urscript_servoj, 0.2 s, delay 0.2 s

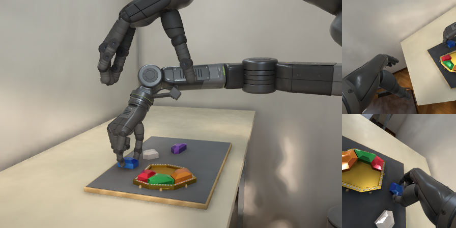R joints 104 31 -94 44 122 -63 -54, 706 -224 31, 1 0 -100, 50 87 0, 20, tips 15 22 124, 15 70 125, 7 44 69, -10 40 61, -21 40 55. L joints 122 23 -74 85 73 -98 59, 585 69 277, 0 0 -100, -100 0 0, 96, tips 15 12 123, 21 -106 124, 4 -106 125, -13 -107 122, -28 -104 102. Torso joints 148. Camera 493 525 321, 13 -97 -22, -99 -13 -1
servoj([1.8073, 0.5360, -1.6419, 0.7754, 2.1323, -1.1061, -0.9438]) # right
rq_move(203) # right
set_thumb([0.015, 0.022, 0.124]) # right
set_index([0.015, 0.070, 0.125]) # right
set_middle([0.007, 0.044, 0.069]) # right
set_ring([-0.010, 0.040, 0.061]) # right
set_little([-0.021, 0.040, 0.055]) # right
servoj([2.1343, 0.3976, -1.2881, 1.4885, 1.2786, -1.7051, 1.0324]) # left
rq_move(0) # left
set_thumb([0.015, 0.012, 0.123]) # left
set_index([0.021, -0.106, 0.124]) # left
set_middle([0.004, -0.106, 0.125]) # left
set_ring([-0.013, -0.107, 0.122]) # left
set_little([-0.028, -0.104, 0.102]) # left
set_torso([0.148])

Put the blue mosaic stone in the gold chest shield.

servoj([1.8711, 0.5809, -1.6660, 0.8880, 2.0783, -1.0750, -0.7618]) # right
rq_move(242) # right
set_thumb([0.016, 0.040, 0.120]) # right
set_index([0.017, 0.053, 0.121]) # right
set_middle([0.007, 0.044, 0.065]) # right
set_ring([-0.010, 0.041, 0.057]) # right
set_little([-0.021, 0.041, 0.052]) # right
servoj([2.1346, 0.3977, -1.2881, 1.4893, 1.2787, -1.7054, 1.0330]) # left
